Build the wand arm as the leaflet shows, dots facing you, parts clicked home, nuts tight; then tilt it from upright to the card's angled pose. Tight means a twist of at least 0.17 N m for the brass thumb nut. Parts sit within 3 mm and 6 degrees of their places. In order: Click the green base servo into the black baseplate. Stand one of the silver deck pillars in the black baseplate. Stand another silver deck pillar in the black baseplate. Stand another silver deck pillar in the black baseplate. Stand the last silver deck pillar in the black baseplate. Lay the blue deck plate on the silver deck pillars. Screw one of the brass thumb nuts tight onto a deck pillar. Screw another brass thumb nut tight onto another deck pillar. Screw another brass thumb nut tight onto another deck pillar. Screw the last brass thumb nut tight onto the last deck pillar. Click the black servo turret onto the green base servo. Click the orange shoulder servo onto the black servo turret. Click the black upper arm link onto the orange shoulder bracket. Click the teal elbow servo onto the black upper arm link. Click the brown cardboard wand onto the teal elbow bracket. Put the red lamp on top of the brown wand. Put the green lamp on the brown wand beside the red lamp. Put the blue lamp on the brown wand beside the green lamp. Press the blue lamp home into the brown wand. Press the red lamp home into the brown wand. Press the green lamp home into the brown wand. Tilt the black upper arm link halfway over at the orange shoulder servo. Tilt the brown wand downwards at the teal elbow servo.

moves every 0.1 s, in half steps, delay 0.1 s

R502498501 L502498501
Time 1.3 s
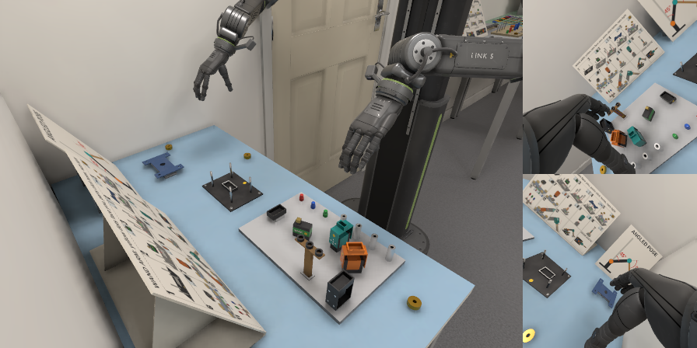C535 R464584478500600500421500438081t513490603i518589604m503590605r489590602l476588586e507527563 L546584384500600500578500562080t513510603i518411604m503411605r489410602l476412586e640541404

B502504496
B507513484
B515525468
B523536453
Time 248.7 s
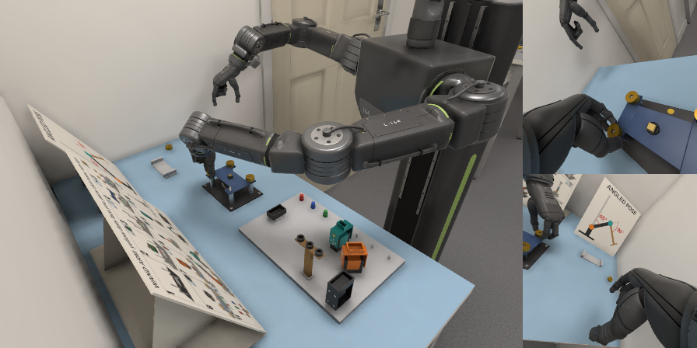C535 R468600500500600500404500471042t513502605i512576606m505537562r492534556l482533550e537563565 L460625435500600501522501402019t514476604i519443606m503445605r492464547l482465543e529579379

L502498501498422499500t500502500i499496500m500497500
L504498499500392500500t500502499i500498500m500499500
L506498500502380501500
L506498502504376501500t500500499i500501500
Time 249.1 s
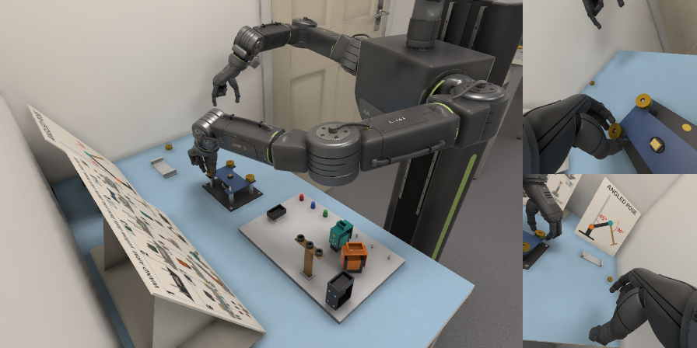C535 R467600500500600500404500471042t513502605i512576606m505537562r492534556l482533550e537564565 L459625435500600499560499420025t514478604i518439606m503442605r492464547l482465543e530575372

L506498502504376501500t499501500i501501500m501499500r500500501l500501502
L504496501502374501500t499502501m502499500r500500503l500502504e489452539
L502496501501374502500r500501503l500501503
L500496500499372502500t499501501r500502506
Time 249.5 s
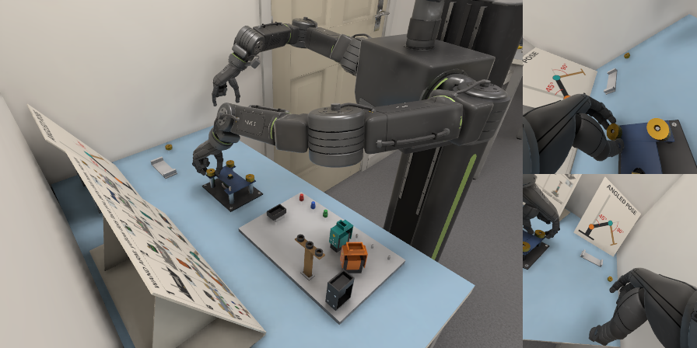C535 R468600500500600500404500471042t513502605i512576606m505537562r492534556l482533550e537564565 L460625435501600500597499476026t514480604i519440606m504442605r492464549l482467545e530566372

L500496500499378502500m501499500l500500501e481514582
L501496498499410502500r500500503l500500501
Lr500500502l500500501e492526537
L505500495l500500501
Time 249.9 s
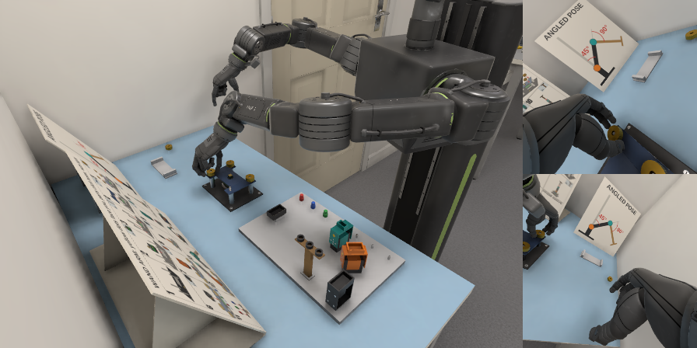C535 R467600500500600500404500471042t513502605i512576606m505537562r492534556l482533550e537564565 L459625435500600501593500536027t513480605i519440606m505441605r492465554l482467547e528565383

Ll500500501
Ll500500501
Ll501500501
Ll501501502
hold
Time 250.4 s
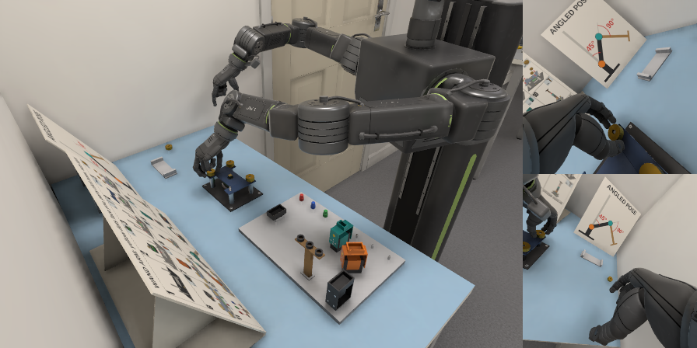C535 R467600500500600500404500471042t513502605i512576606m505537562r492534556l482533550e537563565 L460625435500600500591500540027t513480605i519440606m505441605r492466555l482467549e527567384

L502498501t500495500i501506500m500505500
Ll500500501
Lt500495500i500506500m500505500
Lt500496499i499503499m500501499
L504498501500508500500t502479493i498511496m500508496r500500499l500499499
